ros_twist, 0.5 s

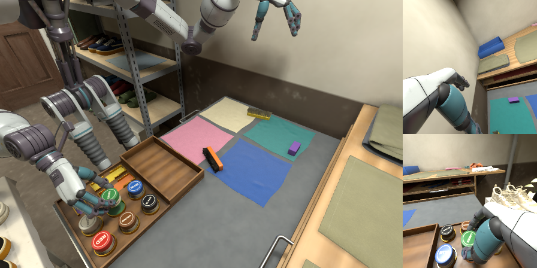R 384 -270 90, 36 44 -82, 78 -63 0, 42, tips 21 25 153, 29 87 154, 6 87 155. L 633 427 420, 17 4 -98, -96 -22 -18, 119, tips 21 14 152, 30 -130 154, 6 -130 154. Base. Camera 804 -412 606, -39 66 -64, 87 50 -2

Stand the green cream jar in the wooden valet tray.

right_twist: {linear: {x: -0.001, y: -0.002, z: -0.009}, angular: {x: 0.00, y: 0.00, z: -0.02}}
right_gripper: {position: 0.027}
right_thumb: {thumb_x: 0.000, thumb_y: 0.000, thumb_z: 0.000}
right_index: {index_x: 0.000, index_y: 0.000, index_z: 0.000}
right_middle: {middle_x: 0.000, middle_y: 0.000, middle_z: 0.000}
left_twist: {linear: {x: 0.000, y: 0.000, z: 0.000}, angular: {x: 0.00, y: 0.00, z: 0.00}}
left_gripper: {position: 0.119}
left_thumb: {thumb_x: 0.000, thumb_y: 0.000, thumb_z: 0.000}
left_index: {index_x: 0.000, index_y: 0.000, index_z: 0.000}
left_middle: {middle_x: 0.000, middle_y: 0.000, middle_z: 0.000}
cmd_vel: {linear: {x: 0.000, y: 0.000}, angular: {z: 0.000}}
